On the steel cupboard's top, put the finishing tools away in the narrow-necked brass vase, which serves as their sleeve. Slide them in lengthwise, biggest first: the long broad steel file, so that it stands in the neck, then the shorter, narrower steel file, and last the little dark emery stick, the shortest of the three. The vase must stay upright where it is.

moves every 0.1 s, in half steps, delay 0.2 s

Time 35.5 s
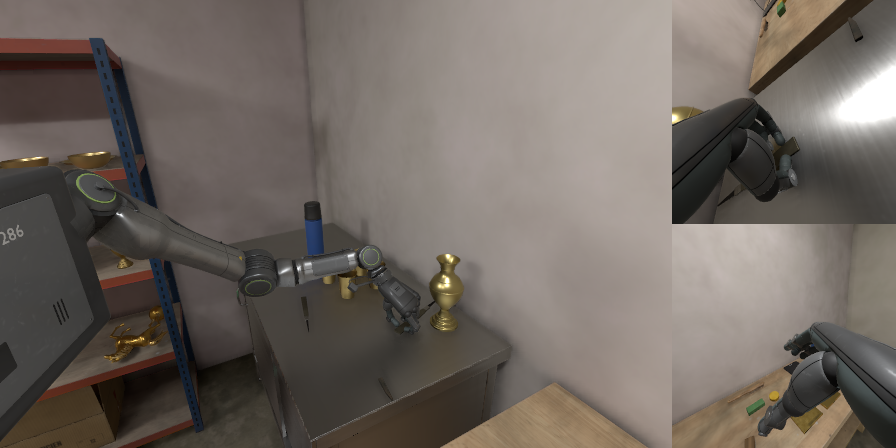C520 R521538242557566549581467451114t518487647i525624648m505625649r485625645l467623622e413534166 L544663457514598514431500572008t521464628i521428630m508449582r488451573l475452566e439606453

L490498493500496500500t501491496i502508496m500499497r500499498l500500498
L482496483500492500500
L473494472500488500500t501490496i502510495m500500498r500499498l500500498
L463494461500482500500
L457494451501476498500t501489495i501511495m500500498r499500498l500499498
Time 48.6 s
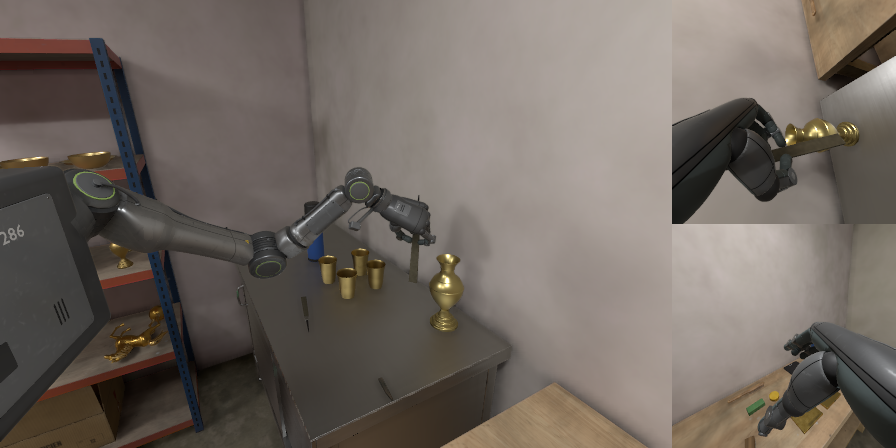C520 R521538242557566549581467451114t518487647i525624648m505625649r485625645l467623622e413534166 L555588461536577553417500556007t521463629i522431630m508446575r488449566l474450560e449591458

L578428499517502488500
L580464500517500488500
L573492499514500489500
L557508500511500490500
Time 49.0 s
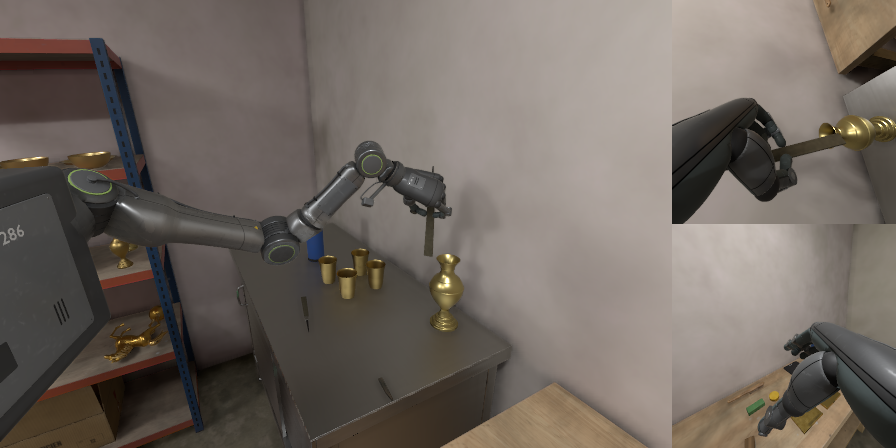C520 R521538242557566549580467451114t518487647i525624648m505625649r485625645l467623622e413534166 L566572461540570559418500557007t521463629i522431630m508446575r488449566l474450560e459581452

L539512501508502493500
L522510501507502494500
hold
hold
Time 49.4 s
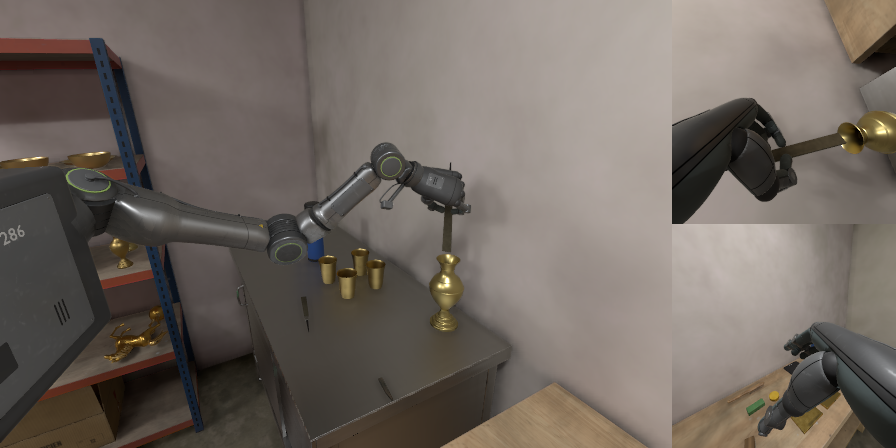C520 R521538242557566549581467451114t518487647i525624648m505625649r485625645l467623622e413534166 L576572461543564563418500557007t521463629i522431630m508446575r488449566l474450560e462580447

hold
hold
L497498501
hold
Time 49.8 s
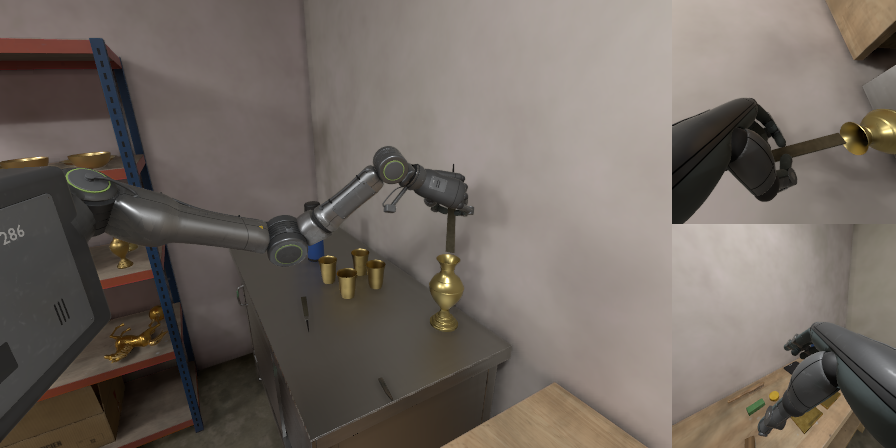C520 R521538242557566549581467451114t518487647i525624648m505625649r485625645l467623622e413534166 L577573462544563564418500557007t521463629i522431630m508446575r488449566l474450560e462581447

L496498503
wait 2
L496504505
L497510507499500502500
L498524510498500504500
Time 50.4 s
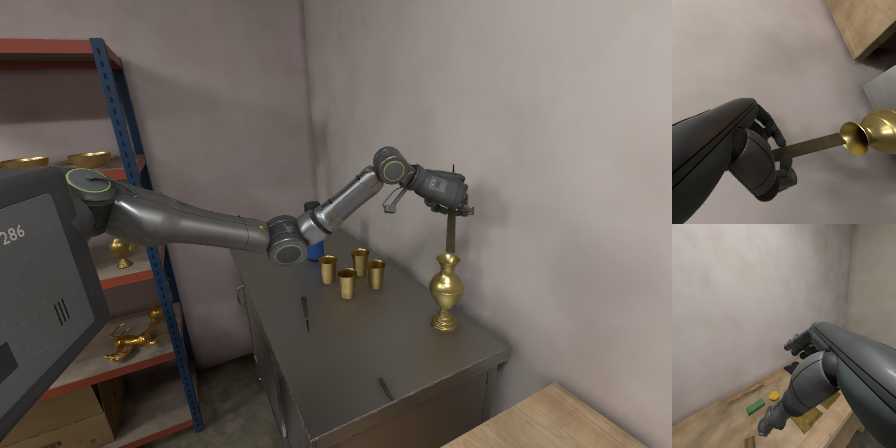C520 R521538242557566549581467451114t518487647i525624648m505625649r485625645l467623622e413534166 L577573462544563564418500557007t521463629i522431630m508446575r488449566l474450560e462581447

L499534511
L498544508500500504500
L500550504500500504500
L499554502
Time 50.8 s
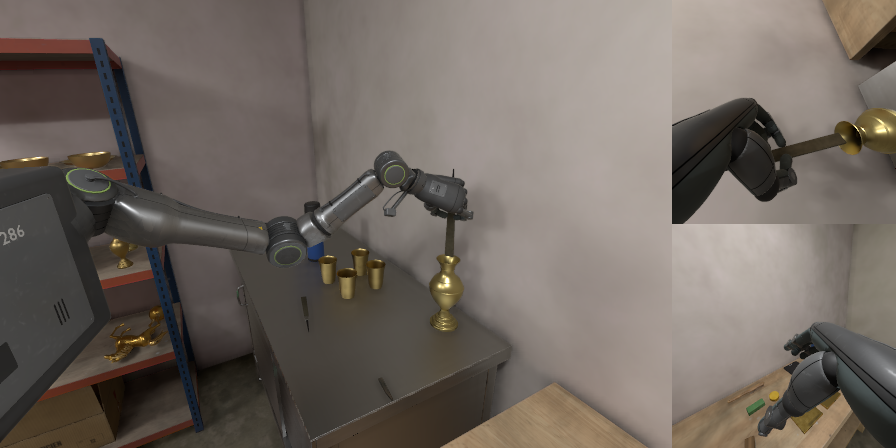C520 R521538242557566549581467451114t518487647i525624648m505625649r485625645l467623622e413534166 L578578463543564564418498557007t521463629i522431630m508446575r488449566l474450560e462582447

L497554501
L496558500
L496562500499500502500
L498568504496500503500
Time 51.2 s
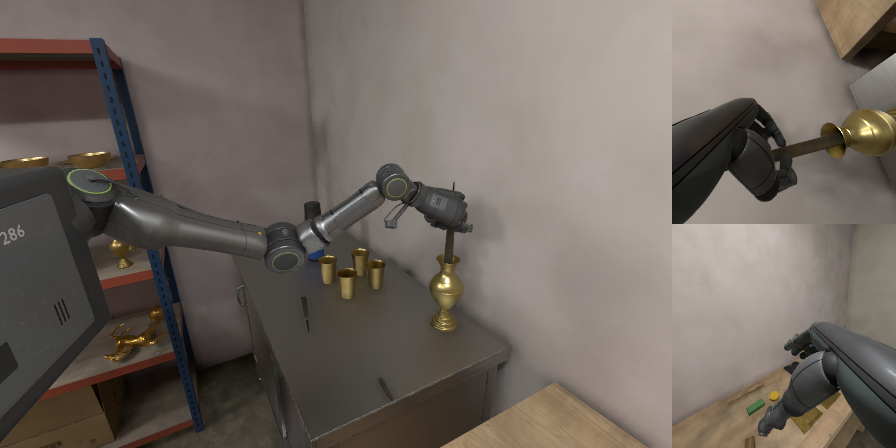C520 R521538242557566549581467451114t518487647i525624648m505625649r485625645l467623622e413534166 L578587463542564564418497557007t521463629i522431630m508446575r488449566l474450560e460586446

L501570507494500504500
L501566507
L499558506495500502500
L498542504
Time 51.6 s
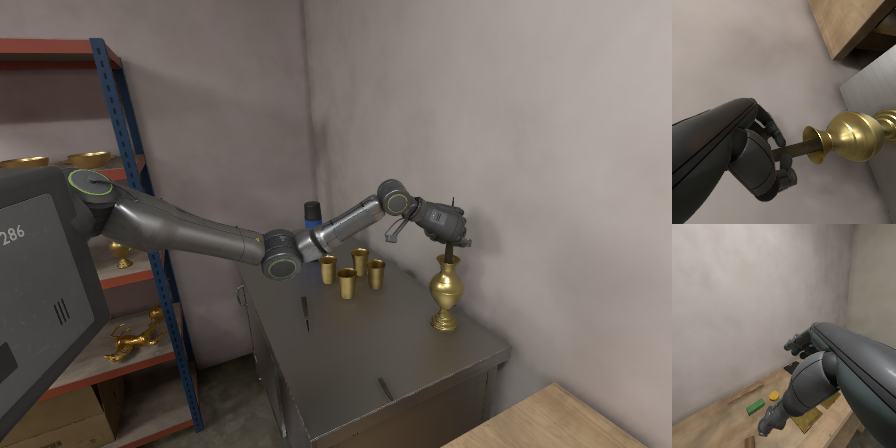C520 R521538242557566549581467451114t518487647i525624648m505625649r485625645l467623622e413534166 L578599464541567562418497557007t521463629i522431630m508446575r488449566l474450560e458590445

L496528503497500501500
hold
hold
hold
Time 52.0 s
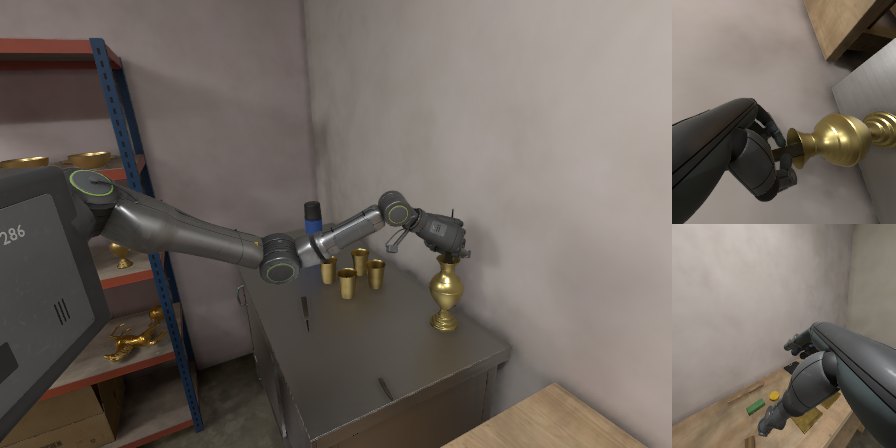C520 R521538242557566549581467451114t518487647i525624648m505625649r485625645l467623622e413534166 L578605464540568561418497557007t521463629i522431630m508446575r488449566l474450560e457592444

hold
Lt500490495i502509496
L496498503t500497499i501503499
Lt500501500i499500500
Li499499500
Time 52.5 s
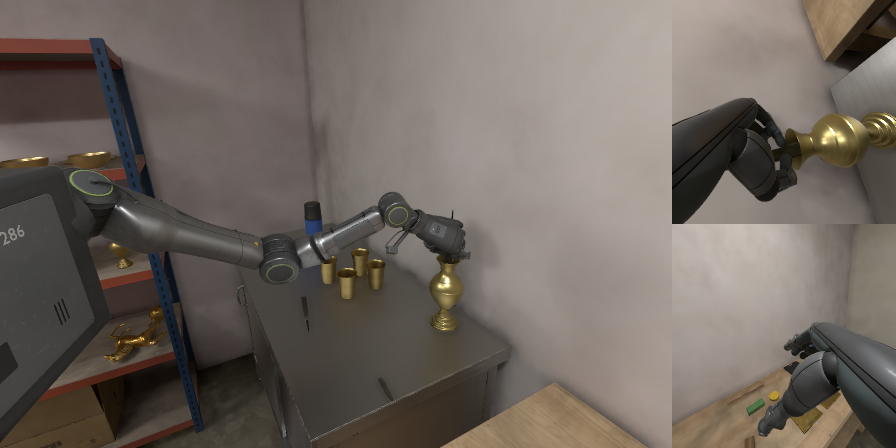C520 R521538242557566549581467451114t518487647i525624648m505625649r485625645l467623622e413534166 L578605464540568561418497557007t521463629i522431630m508446575r488449566l474450560e457592444

Lt500502500i500498500
L497498501t500503500i499494500m500501504r500501502l500501502
Lt499505500i499492499m500502508r500503507l501502507
Lt499504499i499493499m500502509r500502505l500501505
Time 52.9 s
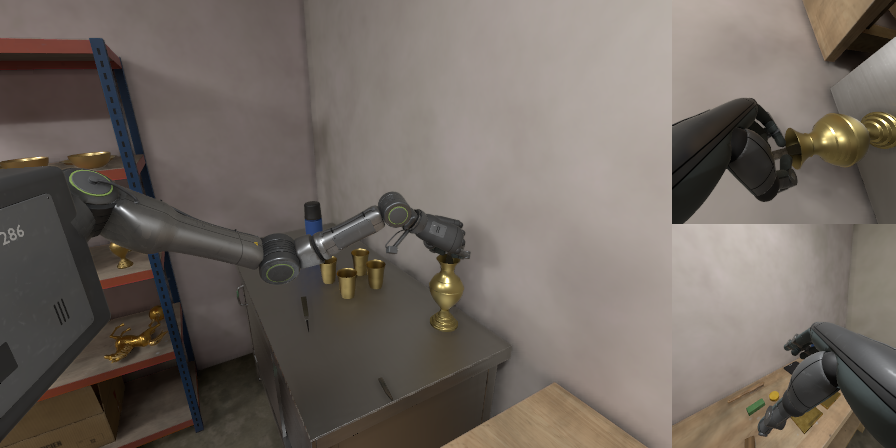C520 R521538242557566549581467451114t518487647i525624648m505625649r485625645l467623622e413534166 L578605464540568561418497557009t521465629i522429630m508446575r488449566l474450560e457592444

Lt500501499m500500507r501503505
Lm500500505r501502504l501502504
Lt500499500m500500504
Lr500500503
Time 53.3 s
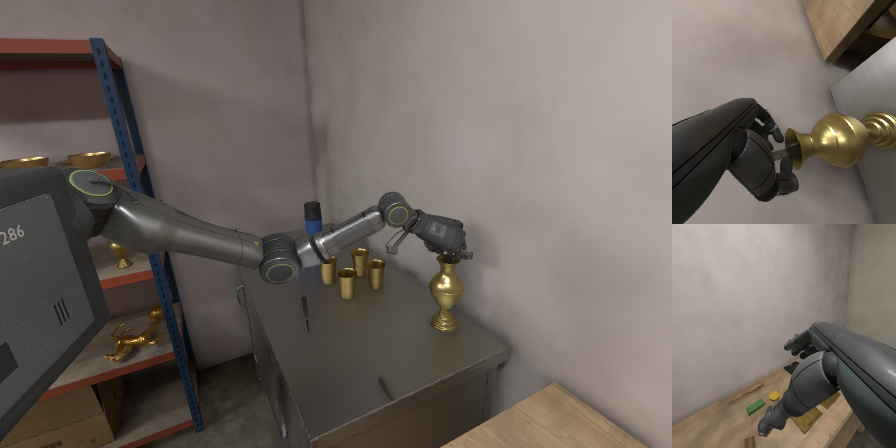C520 R521538242557566549581467451114t518487647i525624648m505625649r485625645l467623622e413534166 L578605464540568561418497557016t520468628i520421629m508448585r488453573l473452566e457592444

Ll501500502
Lr500499502
Ll500499501
hold
Lr499500501
L494496499t500502500i500498500
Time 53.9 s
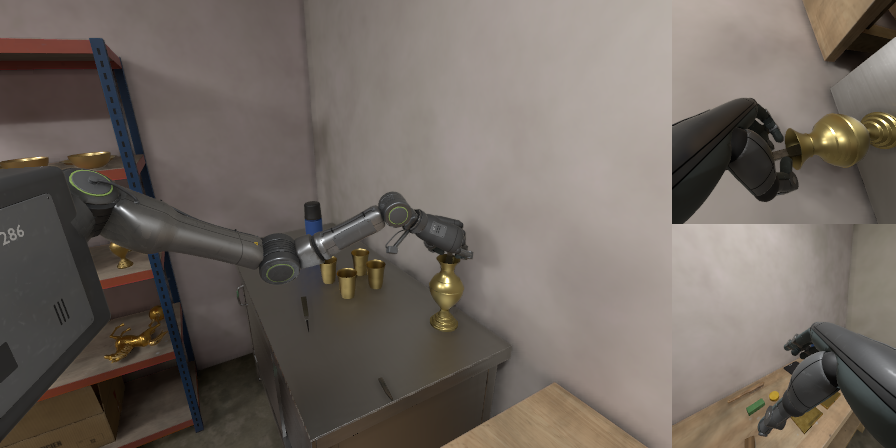C520 R521538242557566549581467451114t518487647i525624648m505625649r485625645l467623622e413534166 L578605464540568561418497557015t520468628i520421629m508449588r489452578l475453571e457592444

L490494493496500500500
L479488484491498500500
L465480470486496502500
L443476466477492502500
L420480469470490503500
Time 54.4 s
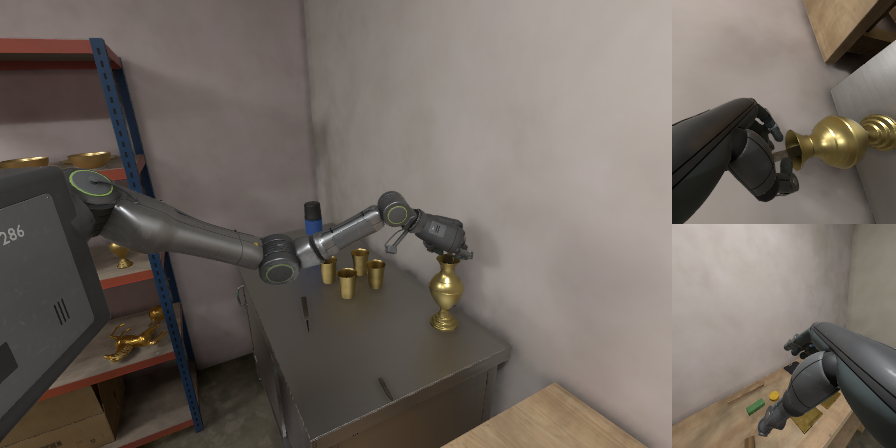C520 R521538242557566549581467451114t518487647i525624648m505625649r485625645l467623622e413534166 L577604462540570560418498557018t520469628i520419629m508448588r488453579l474453571e456593445

L398494483463488504500
L380512501459486507500
L374528518458484509500
L373542531458484509500
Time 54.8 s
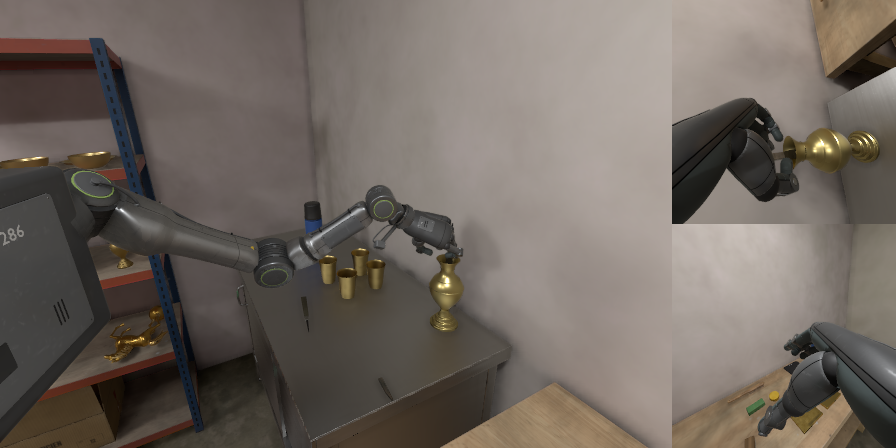C520 R521538242557566549581467451114t518487647i525624648m505625649r485625645l467623622e413534166 L566602457536578551415505553018t520469628i520419629m508448588r488453579l474453571e451597449

L375550536461484508500
R496498500 L375554541463484509500
L376556543463484509500
L378558544463482509500
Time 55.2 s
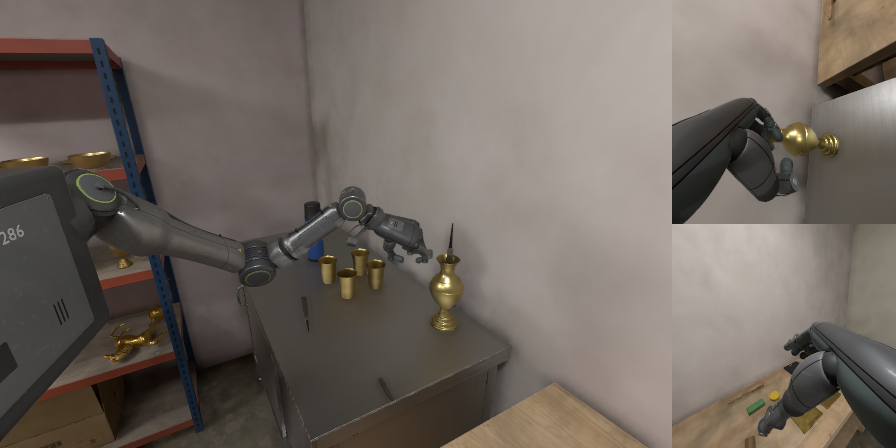C520 R521538242557566549581467451114t518487647i525624648m505625649r485625645l467623622e413534166 L544610461529590534410513542018t520469628i520419629m508448588r488453579l474453571e430604465

L379560547464482510500
L380560548464482510500
L380560548464484510500
L381560546464484510500
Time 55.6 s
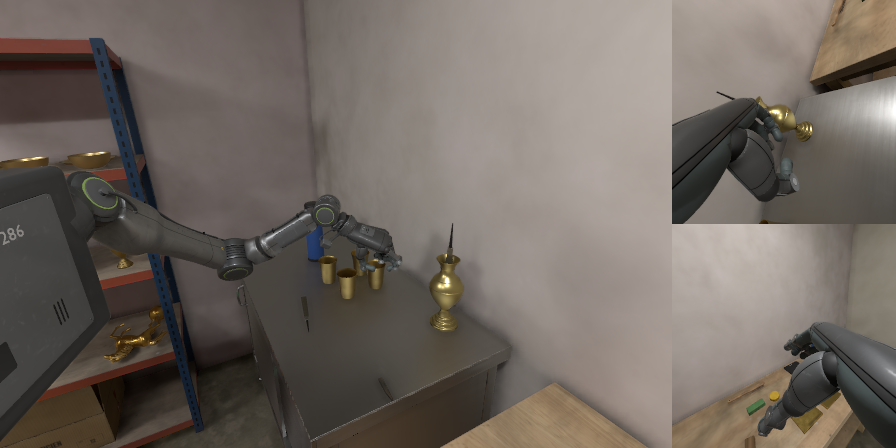C520 R521538242557566549581467451114t518487647i525624648m505625649r485625645l467623622e413534166 L524619467522596518406516530018t520469628i520419629m508448588r488453579l474453571e409605478

L381562546466482511500
L381562546466482511500
L382564548466480511500
L384566549466480511500
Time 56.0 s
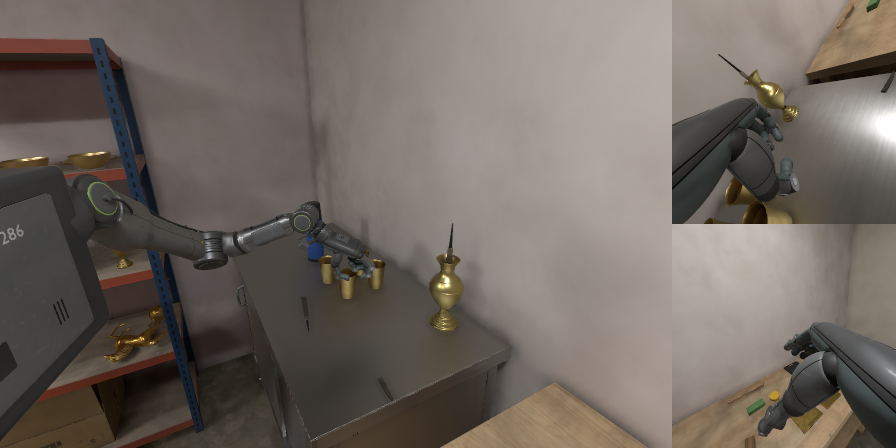C520 R521538242557566549581467451114t518487647i525624648m505625649r485625645l467623622e413535166 L505630474515599501403515518018t520469628i520419629m508448588r488453579l474453571e387600489

L387568553466480511500
L392572555466478511500
L399576559467478513500
L408578560467476513500
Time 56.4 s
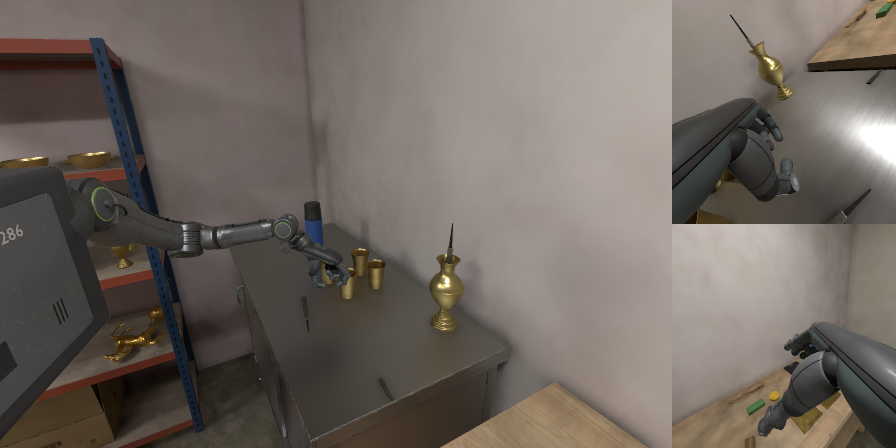C520 R521538242557566549581467451114t518487647i525624648m505625649r485625645l467623622e414535166 L486641481511598483401511505018t520469628i520419629m508448588r488453579l474453571e368593494

L419574559470478512500
L433568553473480510500
L449554542481484507500
L464538530487488505500
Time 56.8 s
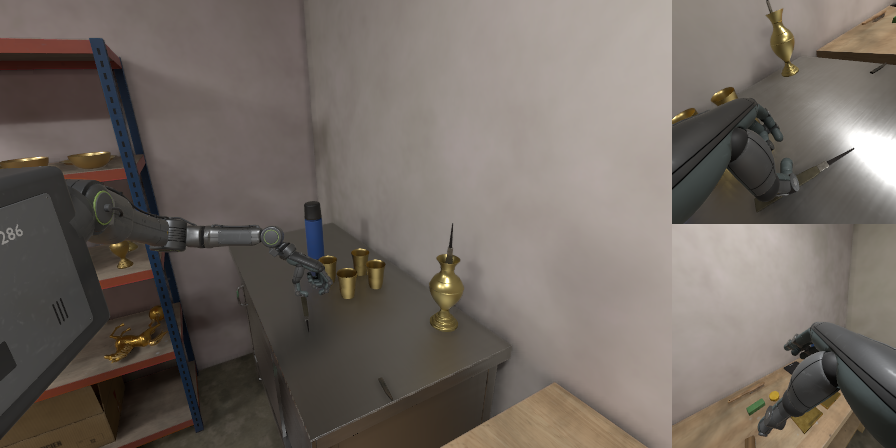C520 R521538242557566549581467451114t518487647i525624648m505625649r485625645l467623622e414535166 L472653490507594467401504491018t520469628i520419629m508448588r488453579l474453571e359592494

L476522518492492503500
L487510509
hold
hold
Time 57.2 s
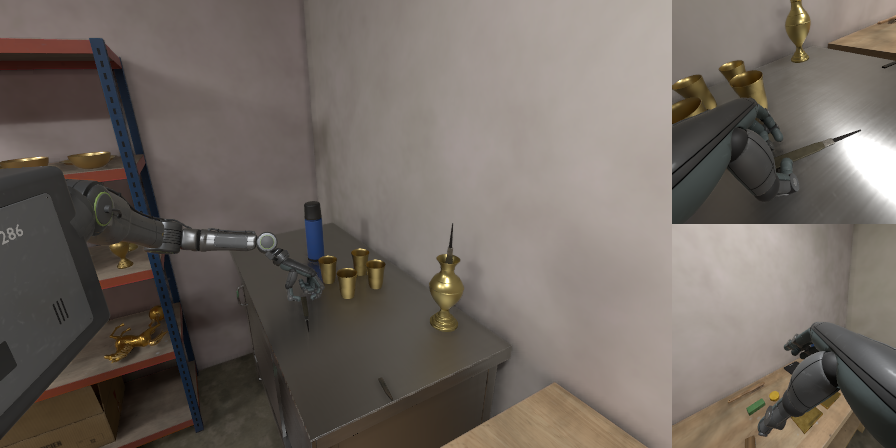C520 R521538242557566549581467451114t518487647i525624648m505625649r485625645l467623622e414535166 L467659495507591460401501484018t520469628i520419629m508448588r488453579l474453571e357592494

hold
hold
hold
L499498497
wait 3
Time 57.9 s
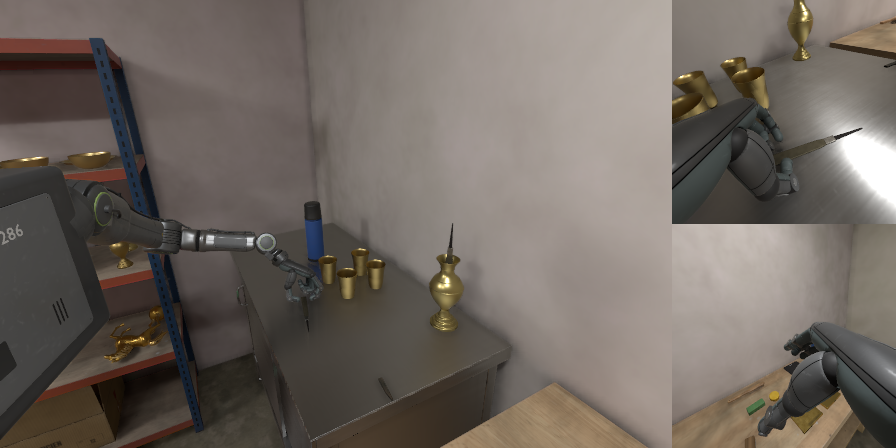C520 R521538242557566549580467451114t518487647i525624648m505625649r485625645l467623622e414535166 L466660495507591460401500483018t520469628i520419629m508448588r488453579l474453571e357593494

hold
L497502496
L497506496
L497510496
L496512498
L496512498
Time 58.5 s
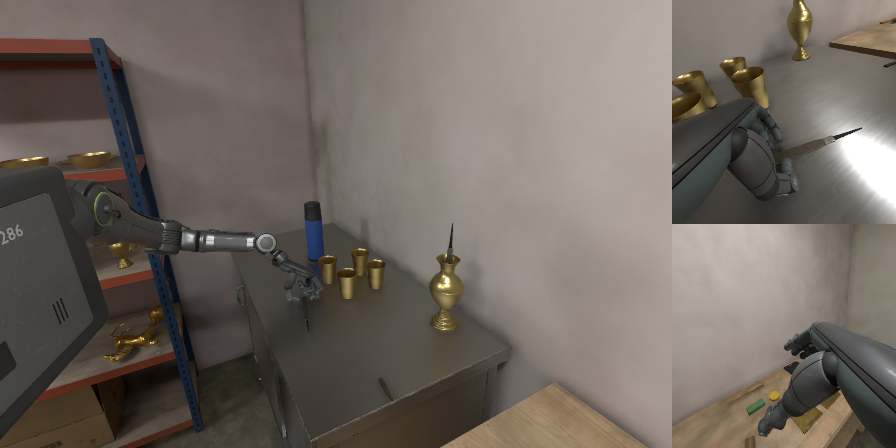C520 R521538242557566549580467451114t518487647i525624648m505625649r485625645l467623622e414535166 L466660495507591460401500484018t520469628i520419629m508448588r488453579l474453571e357593493

L496514498
L498512499
L498512499
L498512499
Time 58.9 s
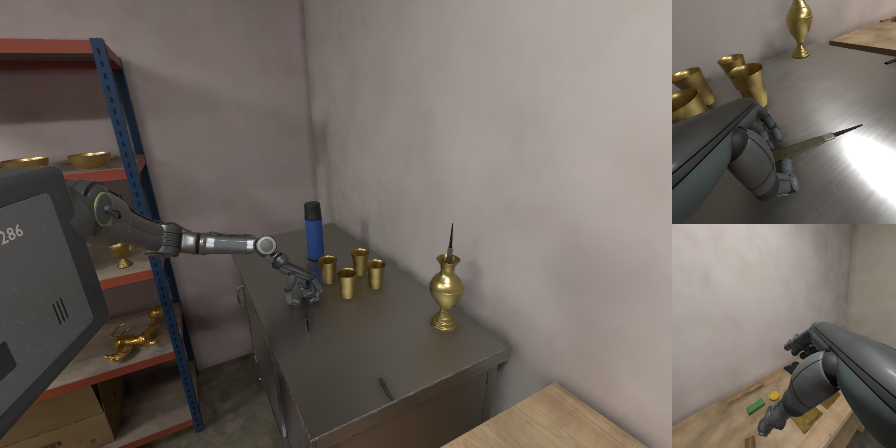C520 R521538242557566549580467451114t518487647i525624648m505625649r485625645l467623622e414535166 L466663494507591459401500483018t520469628i520419629m508448588r488453579l474453571e357595492

L498498499
hold
Lt499500501
hold
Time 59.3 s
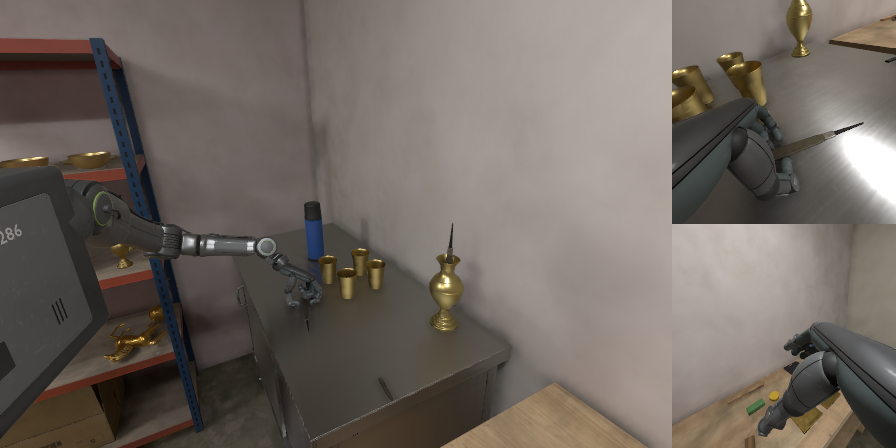C520 R521538242557566549580467451114t518487647i525624648m505625649r485625645l467623622e414535166 L466664494507591460401500484018t521469628i520419629m508448588r488453579l474453571e357596492

Li499500501
hold
Lt499498500i500501500
Lt500495500i500505500
Li501505500
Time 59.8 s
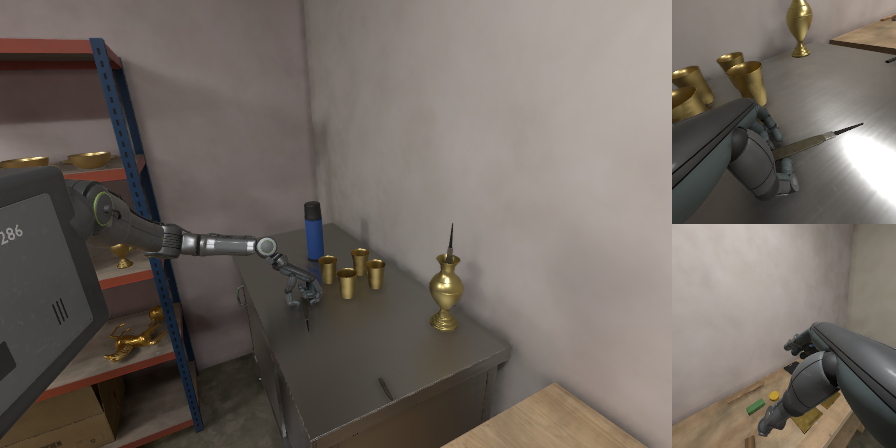C520 R521538242557566549580467451114t518487647i525624648m505625649r485625645l467623622e414535166 L466663494507591460401500483017t520469628i520419630m508448588r488453579l474453571e357596492

Li501505500
Li500505500
Lt500499500i500505500
Lt500498500i500505500
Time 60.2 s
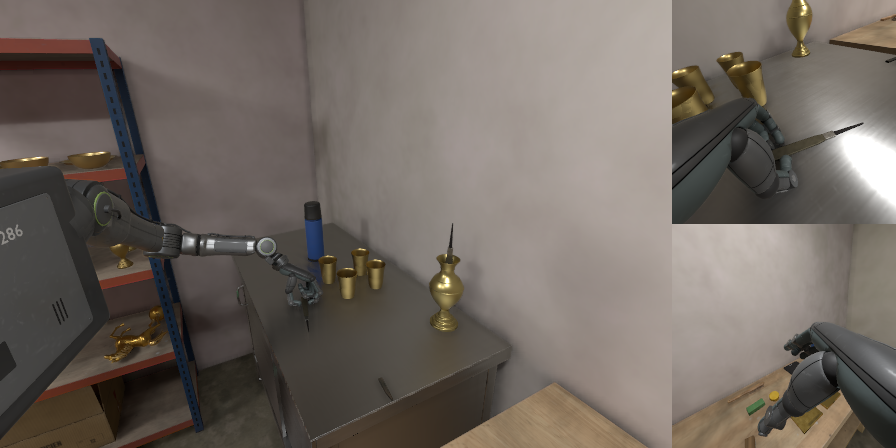C520 R521538242557566549580467451114t518487647i525624648m505625649r485625645l467623622e414535166 L466663494507591460401500483010t520464628i521426630m508448588r488453579l474453571e357596492

Lt500497500i501505500
Lt500497500i501505500
Lt500496500i501505500
Lt500498499i500503498r500500499
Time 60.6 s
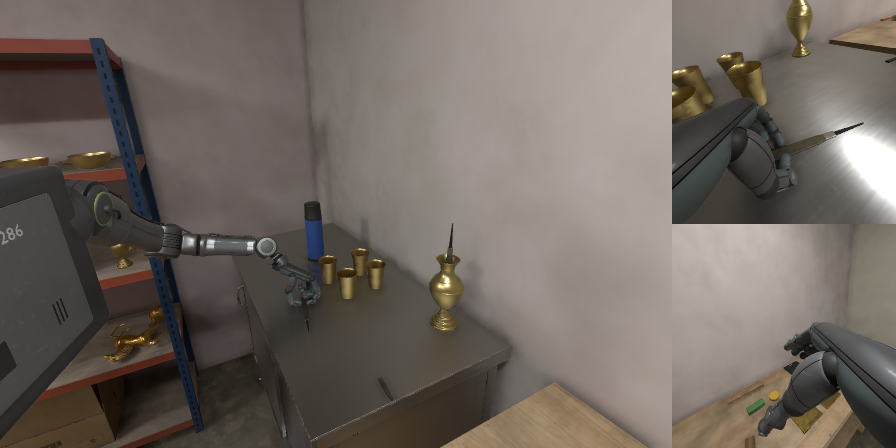C520 R521538242557566549580467451114t518487647i525624648m505625649r485625645l467623622e414535166 L466663494507591460401500483005t521462628i522431630m508448588r488453579l474453571e357596492

Lt500497498i500504497m500500497r500499497l501500498
Ll501500497
Lt500494498i501506497m500500496r500500496
Li501507497m500500496r500500497l500500497
Lm500500496r500500497l501500497
Lm500500496r500499497l501499497
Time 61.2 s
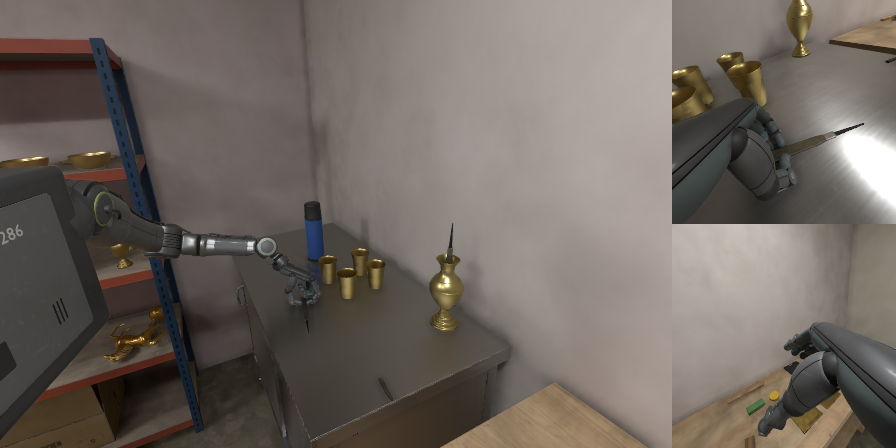C520 R521538242557566549580467451114t518487647i525624648m505625649r485625645l467623622e414535166 L466663494507591460401500483005t521462628i522432630m508448584r488452575l475453568e357596492

Lm500500496r500499497l501499497
Lt501492497i502508496m500500496r500499497l500499497
L498498499t501490496i502509495m500500496r500499497
L499494497502502501500t501491496m500499497r500499497l500499497
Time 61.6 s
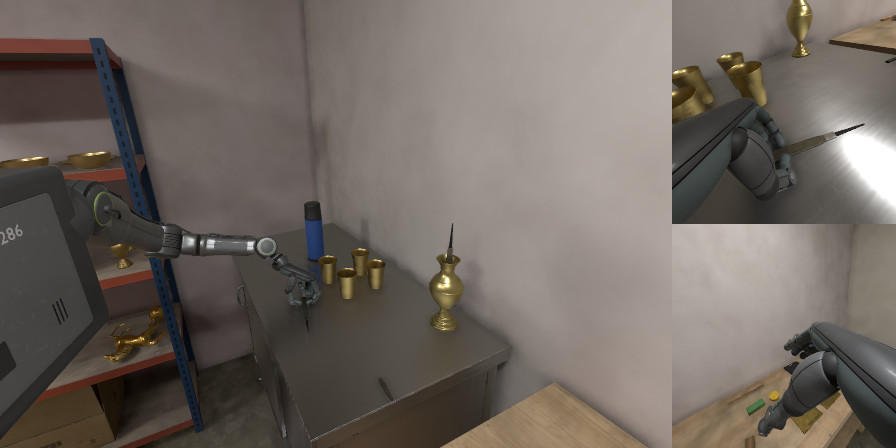C520 R521538242557566549580467451114t518487647i525624648m505625649r485625645l467623622e414535166 L466663494507591460401500483005t521462628i522432630m508448579r488452571l475452564e357596492

L503488495506504501500t501493498i501507497l500499498
L509480491511508501500m500498499r499499498
L513470486517512501500r499498499l500499499
L518460480523516502500t501493497
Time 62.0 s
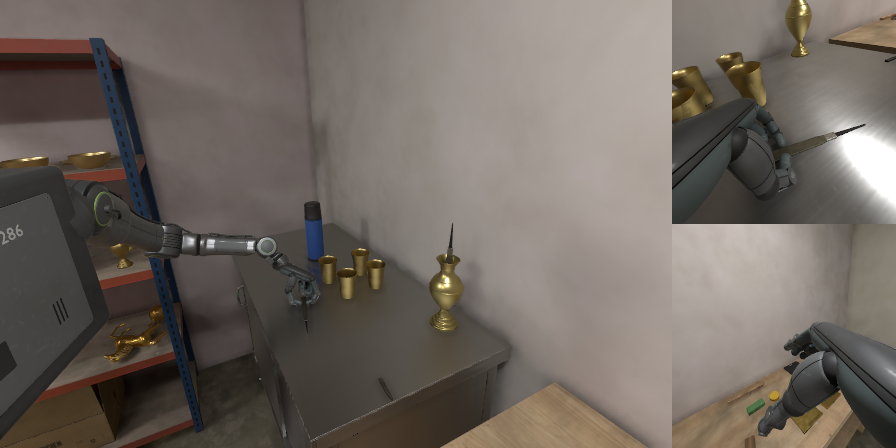C520 R521538242557566549580467451114t518487647i525624648m505625649r485625645l467623622e414535166 L466663494506592461401500485005t521462629i522432631m508447575r488451568l474451561e358595492

L524450473528520502500i501507496
L528442469532522502500t501491495i501508495
L531434466537524502500t501490495i502509495
L533430463539526501500t501489494i502510494
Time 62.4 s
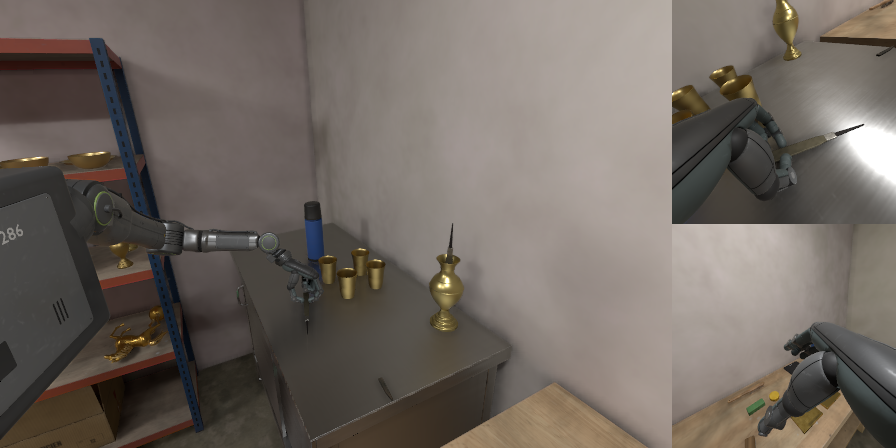C520 R521538242557566549580467451114t518487647i525624648m505625649r485625645l467623622e414535166 L469658492502596471400500492006t521462629i522432631m508446575r488449567l474450560e359593494

L534428461542526500500t501488494i502511493
L537428460541526497500t501487494i502513493
L539426459542526495500
L544426459543524494500
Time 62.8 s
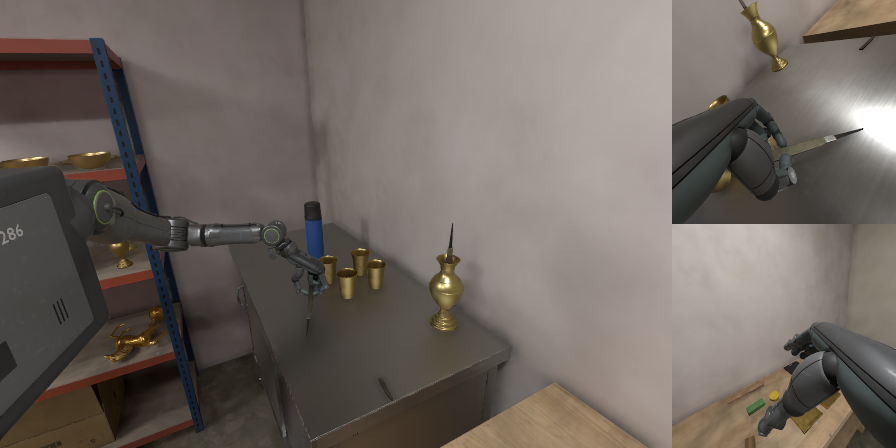C520 R521538242557566549580467451114t518487647i525624648m505625649r485625645l467623622e414535166 L475646487499600495400500508006t521462629i522432631m508446575r488449567l474450560e366591495

L550424459542524491500
L559422459543522489500
L568416459543522489500
L581412459540520490500
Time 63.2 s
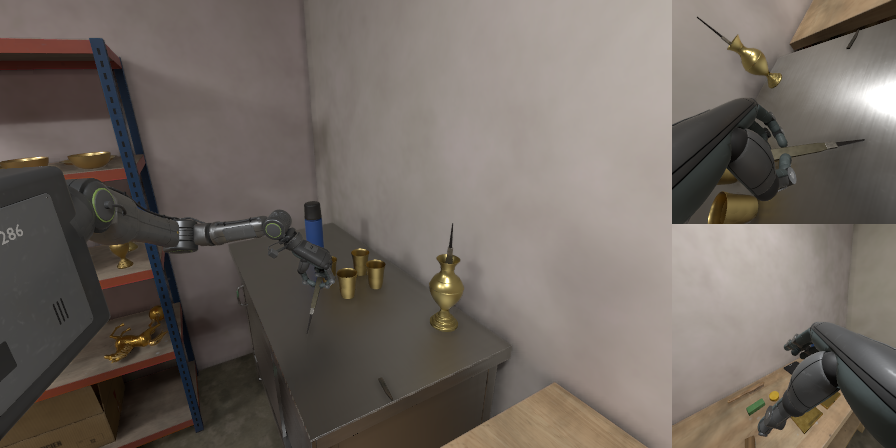C520 R521538242557566549580467451114t518487647i525624648m505625649r485625645l467623622e414535166 L481636482503599516402500520005t520462629i524432631m508446575r488449567l474450560e372593494

L589408460536518490500
L597406462531516490500
L599404463527516490500
L600402465522514491500
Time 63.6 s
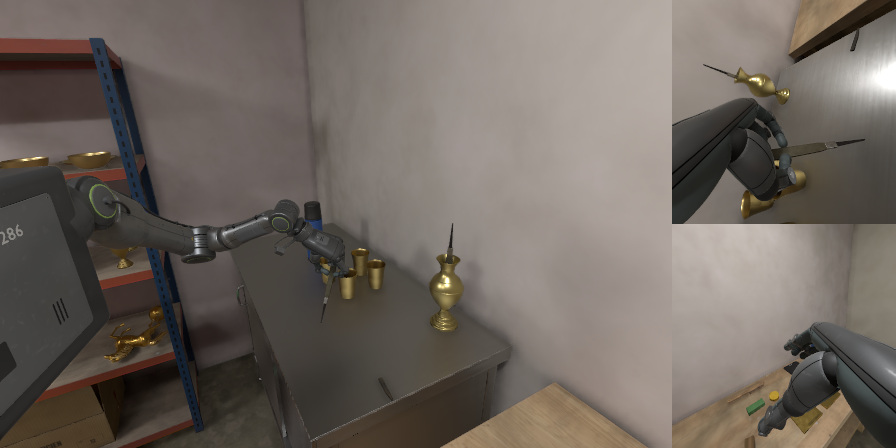C520 R521538242557566549580467451114t518487647i525624648m505625649r485625645l467623622e414535166 L497621476513591538406500533005t520462629i524432631m508446575r488449567l474450560e393601487

L599402467519514491500t503487493
L599402469517512492500
L599402469517512492500
L600404470515512492500
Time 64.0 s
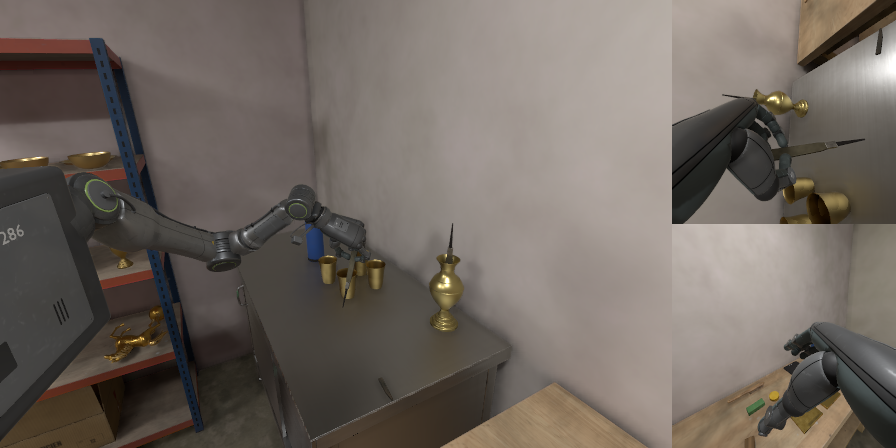C520 R521538242557566549580467451114t518487647i525624648m505625649r485625645l467623622e414535166 L514605471521585548409500540005t521462629i524432631m508446575r488449567l474450560e415601479

L601406468515510492500
L603406469513510491500
L602406471513510491500
L604408472515510492500
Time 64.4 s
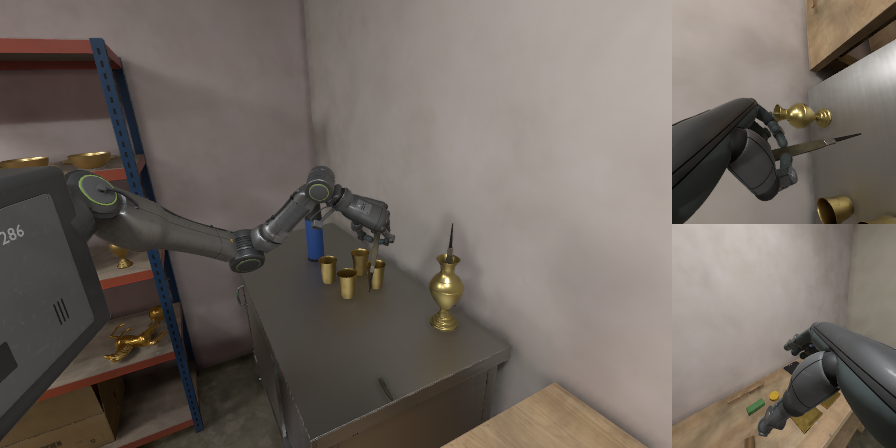C520 R521538242557566549580467451114t518487647i525624648m505625649r485625645l467623622e413534166 L531590466527580554411500546005t522462629i524432631m508446575r488449567l474450560e434596469

L606412472515512492500
L610418472516512490500
L609428476516510490500
L604442480514510489500
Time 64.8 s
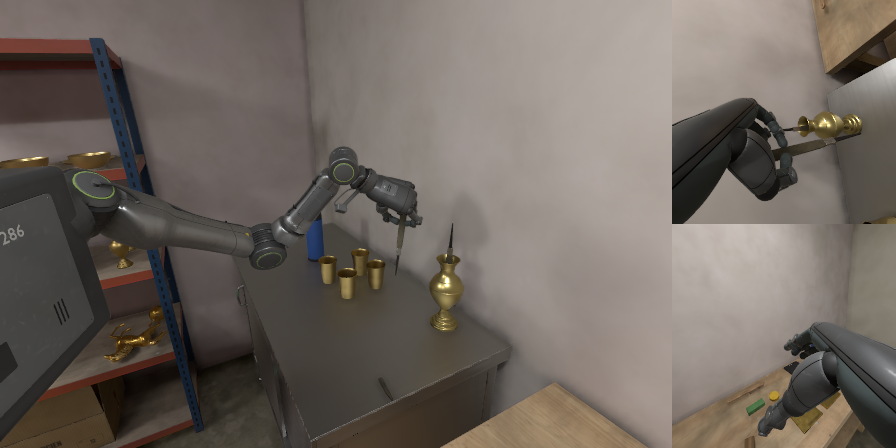C520 R521538242557566549580467451114t518487647i525624648m505625649r485625645l467623622e413534166 L549575461534574558414499551005t522462629i524432631m508446575r488449567l474450560e451587459

L594456484514508489500
L578470490514506489500
L560482495511506490500
L541490497508504493500
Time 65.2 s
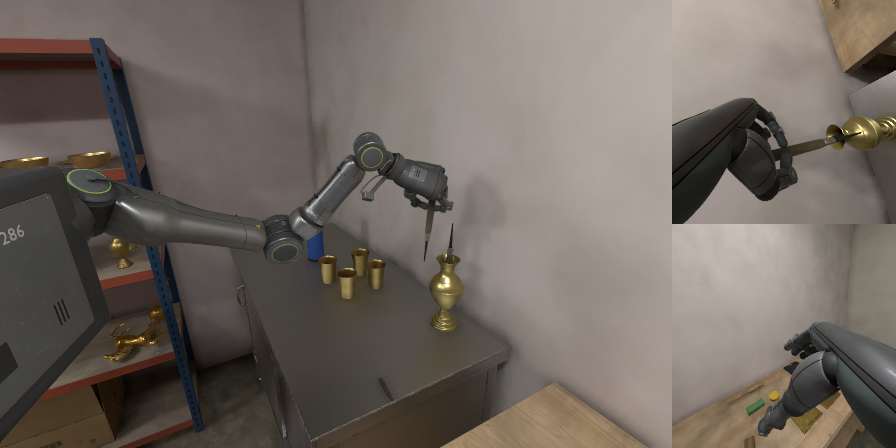C520 R521538242557566549580467451114t518487647i525624648m505625649r485625645l467623622e413534166 L566566458540568562417499555005t522462629i524432631m508446575r488449567l474450560e462580449

L526494501
hold
hold
L498498504501502498500
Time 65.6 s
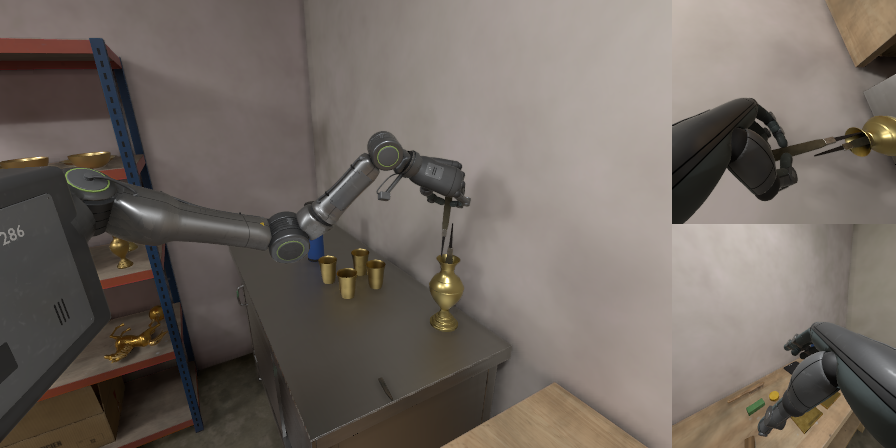C520 R521538242557566549581467451114t518487647i525624648m505625649r485625645l467623622e413534166 L574564457543564564418499557005t522462629i524432631m508446575r488449567l474450560e464578446

hold
L496498503501500498500
hold
hold
